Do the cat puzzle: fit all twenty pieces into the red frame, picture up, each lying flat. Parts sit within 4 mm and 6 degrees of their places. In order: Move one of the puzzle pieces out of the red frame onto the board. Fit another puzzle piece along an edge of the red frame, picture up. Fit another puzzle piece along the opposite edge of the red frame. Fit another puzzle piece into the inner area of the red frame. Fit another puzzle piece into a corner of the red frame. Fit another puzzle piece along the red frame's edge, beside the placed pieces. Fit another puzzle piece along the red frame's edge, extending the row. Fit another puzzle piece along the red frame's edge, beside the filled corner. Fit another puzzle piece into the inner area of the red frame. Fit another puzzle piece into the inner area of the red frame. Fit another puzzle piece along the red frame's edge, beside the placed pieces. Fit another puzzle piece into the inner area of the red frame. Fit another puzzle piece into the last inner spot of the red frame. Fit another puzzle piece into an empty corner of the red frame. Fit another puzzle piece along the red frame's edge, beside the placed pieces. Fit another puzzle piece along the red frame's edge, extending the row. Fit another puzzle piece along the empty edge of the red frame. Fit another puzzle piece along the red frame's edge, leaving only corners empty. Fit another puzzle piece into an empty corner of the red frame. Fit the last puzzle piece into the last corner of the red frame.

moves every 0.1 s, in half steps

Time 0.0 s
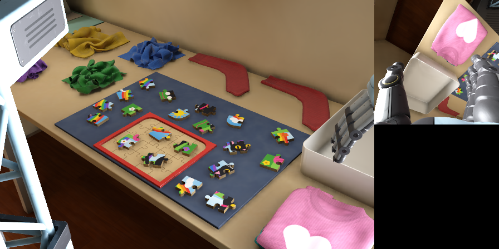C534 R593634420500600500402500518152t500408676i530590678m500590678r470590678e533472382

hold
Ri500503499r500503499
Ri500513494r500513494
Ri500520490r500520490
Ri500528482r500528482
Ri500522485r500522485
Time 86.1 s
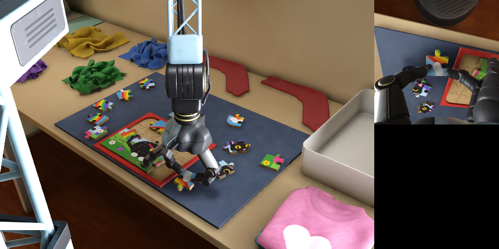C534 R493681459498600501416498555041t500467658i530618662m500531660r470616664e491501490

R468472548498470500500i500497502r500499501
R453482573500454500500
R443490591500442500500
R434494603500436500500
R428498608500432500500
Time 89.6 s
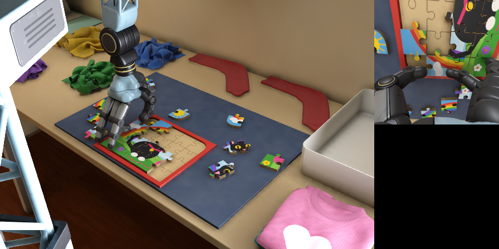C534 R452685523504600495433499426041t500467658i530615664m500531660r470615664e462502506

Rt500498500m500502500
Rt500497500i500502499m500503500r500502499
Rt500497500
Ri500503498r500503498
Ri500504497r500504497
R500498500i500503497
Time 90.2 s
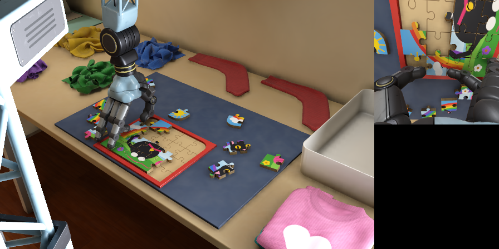C534 R452685523504600495433499426047t500464658i530619662m500534660r470618662e462503506

R500492500
R500486502i500502498r500503498
R501478506500502500500i500504497r500503497
R501472515500504502500r500503497
R502474535500510502500i500502498
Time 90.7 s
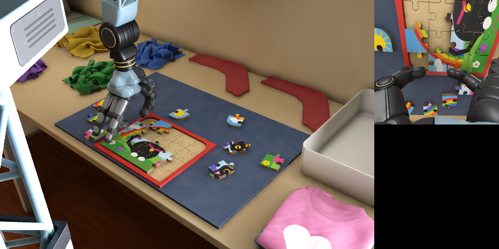C534 R452681524504600495432499427047t500464658i530624658m500534660r470622659e464499505

R507480557500516502500r500502498
R505488588501522502500i500501499
R504492610503526503500
R507496625503530503500i500503497
R507498631503534503500i500503497
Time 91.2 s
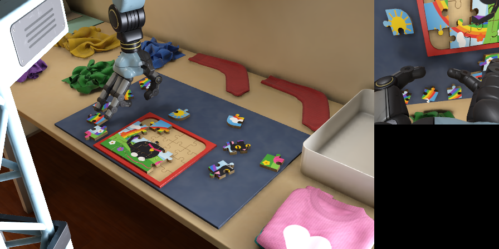C534 R453677548501600495419498442047t500464658i530622659m500534660r470624657e475506501

R507500633504534501500i500503497
R507502631504532501500i500505496
R505506623506530501500
R506510609506528501500i500503497e475576510
R504514583504520499500
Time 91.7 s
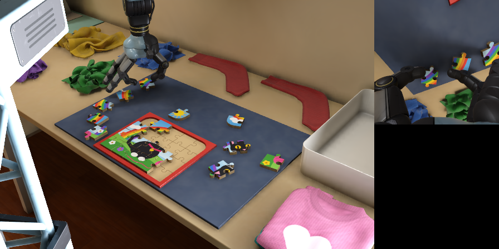C534 R455678580498600497405497467047t500464658i530625657m500534660r470624657e471525503

R503516556504514499500
R500512533
hold
R501500504
hold
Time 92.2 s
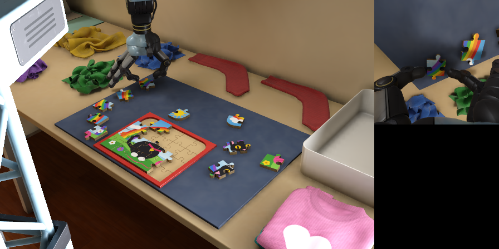C534 R455681588498600499404498473047t500464658i530625656m500534660r470624657e467533504

R498502500500502500500
hold
R500500500500500500500
hold
R500500500
R500508498
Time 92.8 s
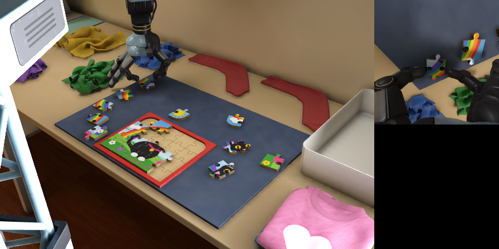C534 R455681588498600499403498474047t500464658i530625656m500534660r470624657e467533504

R500518498500502500500
R500524498
R499522498t500501500m500499500
R500514500t500504500m500495500
R500508500
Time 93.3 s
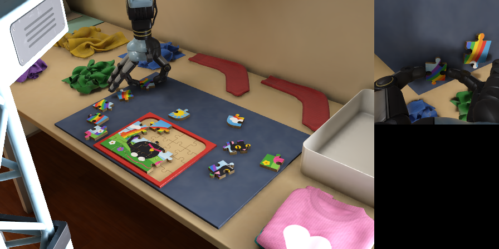C534 R455685588498600499403498475047t500464658i530625656m500534660r470624657e465538504

R500504500m500495500
Rt500504500m500496500
Rt500502499i500499501m500498499
Ri500495504m500497499r500497503
Ri500493506r500496504
R500494500i500493506r500495504
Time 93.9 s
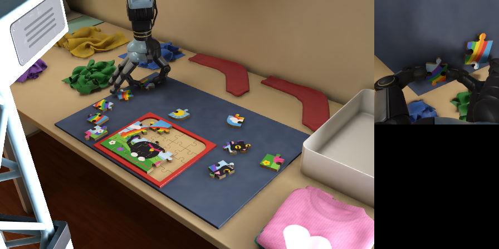C534 R455686588498600499403498475040t500466658i530620661m500530661r470622659e465538504

R500488500i500495504r500494505
R501476494500502500500
R500466484500506500500i500497502r500496503
R504464466500514500500
R506472442500522500500
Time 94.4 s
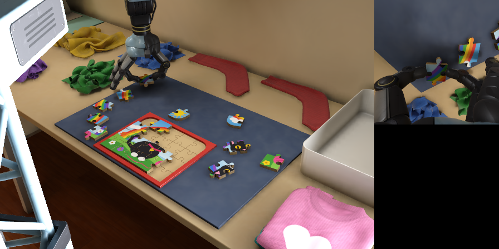C534 R456679583498600500402498482040t500466658i530615664m500530661r470615664e468528504

R509482414500532500500
R510488393500538500500
R509494379500544502500
R508498372498546501500
R511500369498546501500
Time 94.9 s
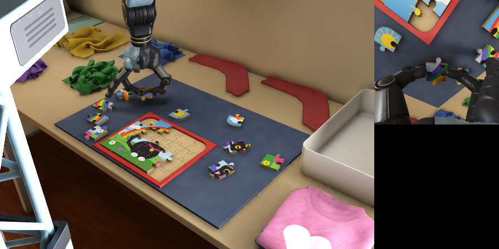C534 R458677554498600501402498519040t500467658i530615664m500530661r470615665e471506502

R509500370498548500500
R509498370498548500500
R508500372498546500500
R510506381498542500500
R509514395498538501500
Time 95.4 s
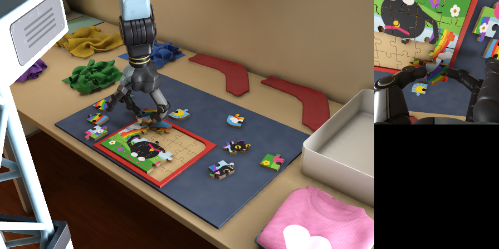C534 R461678521498600502418498557040t500467658i530615664m500530661r470615665e462494505

R507518421498528500500
R505520446498520500500
R501514471498510500500
R501508488
R499502496
